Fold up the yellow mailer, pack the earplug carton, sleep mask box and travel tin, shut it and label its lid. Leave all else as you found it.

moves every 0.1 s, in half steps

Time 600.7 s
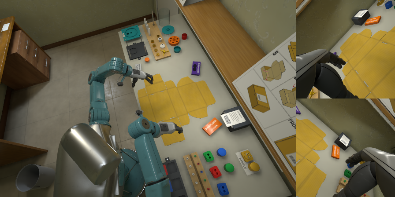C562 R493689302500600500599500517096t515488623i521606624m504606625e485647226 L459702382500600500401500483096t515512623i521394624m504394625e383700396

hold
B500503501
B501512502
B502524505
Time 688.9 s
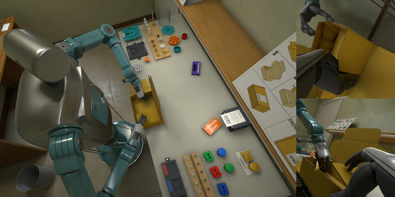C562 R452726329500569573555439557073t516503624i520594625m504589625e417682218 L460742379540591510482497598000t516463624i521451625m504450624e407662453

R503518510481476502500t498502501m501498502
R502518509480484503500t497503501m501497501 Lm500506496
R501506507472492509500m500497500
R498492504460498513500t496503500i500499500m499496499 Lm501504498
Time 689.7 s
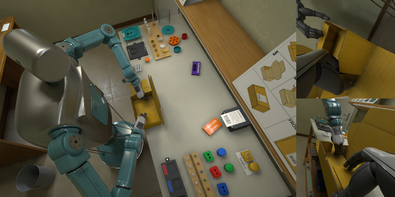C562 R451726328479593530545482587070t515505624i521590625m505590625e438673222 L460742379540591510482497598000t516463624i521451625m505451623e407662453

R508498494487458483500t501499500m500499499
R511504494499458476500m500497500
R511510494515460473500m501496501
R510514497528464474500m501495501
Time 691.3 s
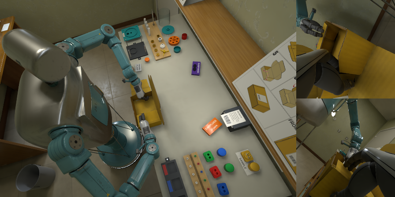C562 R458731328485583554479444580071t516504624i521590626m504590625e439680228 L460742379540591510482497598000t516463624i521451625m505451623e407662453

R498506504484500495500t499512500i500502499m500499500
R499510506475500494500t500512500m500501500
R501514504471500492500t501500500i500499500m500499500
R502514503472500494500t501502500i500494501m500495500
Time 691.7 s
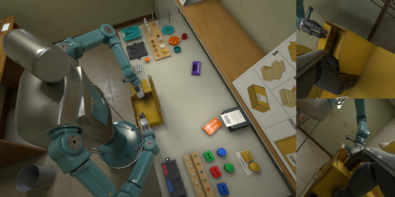C562 R458733329489591541477458588064t515512624i521591625m504590625e443676228 L460742379540591510482497598000t516463624i521451625m505451623e407662453

R501514502477500493500t500502500i500493501m500493500
R500514500481500495500t500505500m500496500
R502514499482500496500t500505500i500496500m500497500
R502512499481500495500t500505500i500496500m500497500
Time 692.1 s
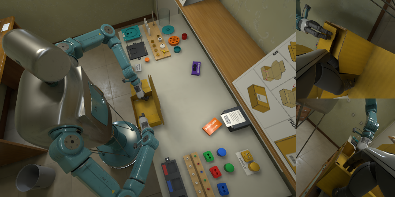C562 R458736328492596527475472593054t516515624i521584626m504584625e448674230 L460742379540591510482497598000t516463624i521451625m505451623e407662453

R502512499479500493500i500496500m500496500e521488514
R502514499481500495500t500504500i500496500m500496500e521490514
R502512499482500496500t500504499i500495499m500496500
R500512497483500498500t500504499i500495499m500496500
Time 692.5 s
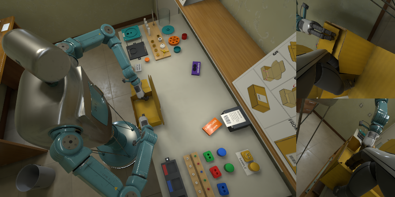C562 R458738328496599513474486596046t516520624i521580626m504580625e452672233 L460742379540591510482497598000t516463624i521451625m505451623e407662453

R502510496485500497500t500504500i500495500m500496500
R502510496484500495500t500503500m500496500
R503508498481500495500t500503500i500496500m500496500
R503508498484500495500t500504500i500496500m500496500
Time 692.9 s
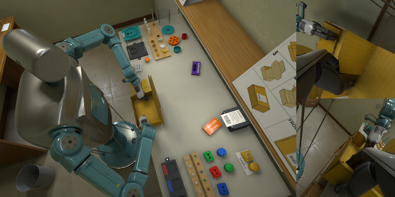C562 R458740326499600501474499597037t516524624i521576625m504576625e454672236 L460742379540591510482497598000t516463624i521451625m505451623e407662453

Ri500496500
Rt500504500i500496500m500497500
Rt500503499i500496499m500496499
Rt500504499i500496499m500496500
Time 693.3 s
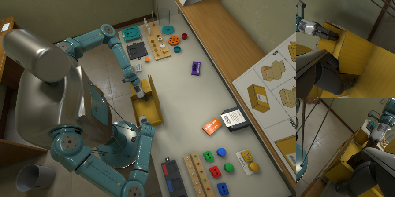C562 R459740326501600498474502597030t516528624i521572625m504573625e455673237 L460742379540591510482497598000t516463624i521451625m505451623e407662453

Rt500505499i499495499m500496500
Rt500505499
R500500500t500507498i500495499m500496499
Rt500508498i500495499m500496499
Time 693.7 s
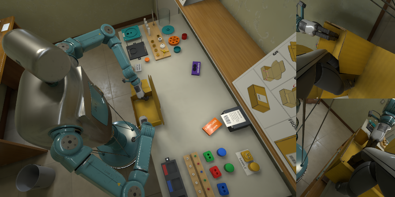C562 R459740326501600498474503597025t516529623i521569625m504570625e455673237 L460742379540591510482497598000t516463624i521451625m505451623e407662453

R498498501t500509498i500495499m500496499
Rt500509498i500495499
Rt500508499i500497500
R501500502t500505499i500499500m500499500
Rt501507499i500498500m500498500
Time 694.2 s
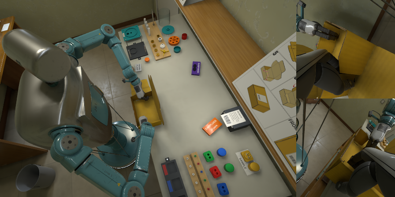C562 R458740326501600498474502597023t516530624i521567625m504568625e455673237 L460742379540591510482497598000t516463624i521451625m505451623e407662453

R502500499504500502500t501515495i500493498m500496498
R502498493511500504500t501516495i500492498m500495498
R503496490521500507500t501518494i500490497m500494498
R503496488529500508500i499489497m500493498
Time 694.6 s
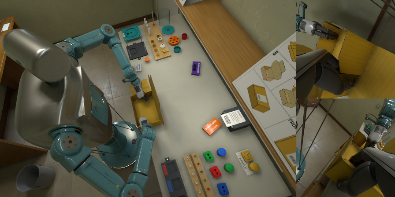C562 R458740325498600505474494596019t516533623i521567625m504567625e453672234 L460742379540591510482497598000t516463624i521451625m505451623e407662453

R503498488536500510500i499488497m500492498
R505498486540500509500t502515495i499488497m500492498
R506498488537500509500t502515495i500488497m500492498
R505498491531500507500t502515495i500487496m500492497
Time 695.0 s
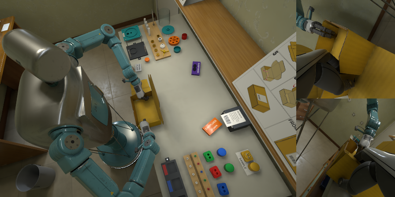C562 R459739323491595531476468591008t516539621i521563624m504563624e445674228 L460742379540591510482497598000t516463624i521450625m505451623e407662453

R504498495519500505500t502514495i500487496m501492497
Rt502517493i499488496
R500496500500500500500t503519492
R498494501493500498500t503521491i499489496
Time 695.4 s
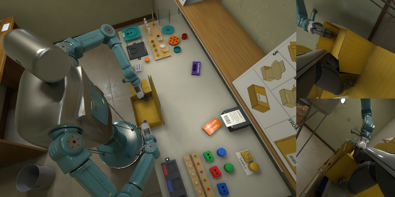C562 R459740323490593536477462590007t515538622i521560624m505560624e443675227 L460742379540591509482497598000t516463624i521450625m505451623e407662453

R500494503493498498500
Rt503523490i499486495m500492497
hold
Rt503525489i500486495m500492497
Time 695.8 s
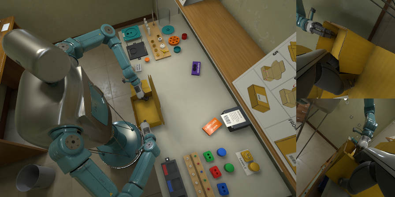C562 R459739323491594532476466591005t515539622i520559623m505559624e445674227 L460742379540591510482497598000t516463624i521450625m505451623e407662453

Rt504526488i500485495
R498500504489500499500t504527487i500485494m500492496
R495500509467500493500
R494500512450498488500t504528486i499484493m500491496
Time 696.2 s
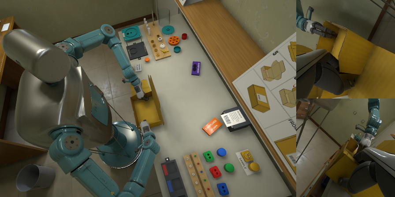C562 R459740323493597522475477594004t516540622i522558624m505559624e448672229 L460742379540591510482497598000t516463624i521450625m505451623e407662453

R499504511452500487500t504531484i498482492m500489495 L501510507
R503510508473502491500 L502504506
R502512503t504533482 L502498506
hold
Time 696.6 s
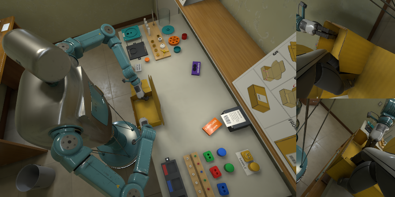C562 R459740324500600500474500597003t516538623i521556623m504557623e454670234 L460741380539591510482496598000t516463624i521450625m505451624e407662453

hold
Rt505534481m501491497
hold
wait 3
L503502500
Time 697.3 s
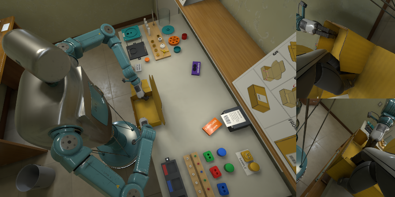C562 R459740324500600501474499597003t516539623i521556623m505557623e454670234 L460741380539591511482496598000t516462624i521450625m505451624e407662454

hold
hold
Rt504530485i499486495m500492497 L501502502t500479491i498515493m500503498
Rt501513495i500494498m500497499 Lt500491497i499507497m500501499
R502510499497500500500t500499500i500501500m500501500 Lt500501500i500499500m500499500
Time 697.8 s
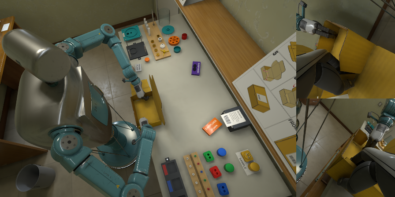C562 R459740324500600501474499597004t516538623i521557623m505557623e454670234 L460741380539591511482496598000t516463624i521449626m505450624e407662454

Rt500499500 Li500499500
Rt500499500i500502500m500502500 Lt500502500i500499500m500498500
Rt500499500i500502500m500502500 Lt500502500i500498500m500498500
Rt500496500i500504500m500505500 Lt500504500i500495500m500495500
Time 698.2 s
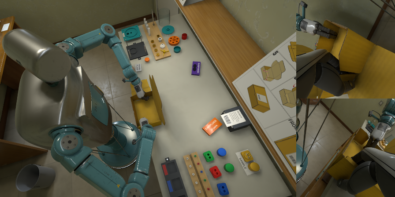C562 R459741324500600500474500597010t516536623i521560624m505560624e454671235 L460742380539591511482496598003t516466624i521447626m505448624e407662454

Rt499486500i500514501m500512501 Lt499510500i500485499m500488501
Rt499481500i500519501m500517501 Lt499514500i500480499m500484501
Rt499480500i500521501m499519501 Lt499517500i500475498m499483501
Rt500484501i500516501m499515501 Lt500518500i500481500m499482501
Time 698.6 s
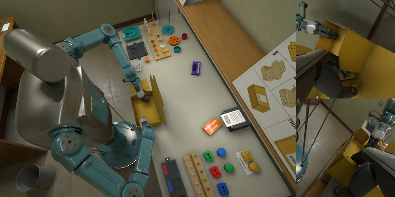C562 R459742324500600499474501597050t515515624i521581625m504580625e454671235 L460742380539591511482496598040t515482624i521424624m505429625e407662453

Ri500508501 Lt500518500i500484501m499480500
Ri500502500 Lt500512500m500485500
Ri500499500 Lt500505500i500493501
Li500495500
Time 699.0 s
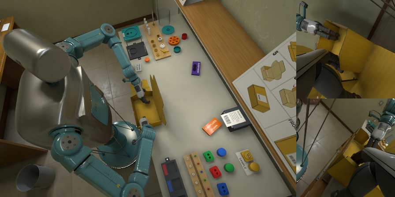C562 R459742324500600499474501597062t515508625i521586625m504585625e454671235 L460741380539591511482496598069t515496624i521412626m504412625e407662454

hold
hold
L499496498
R500500500502500499500 L496490498
R510498503505500481500 L494484499i500501500
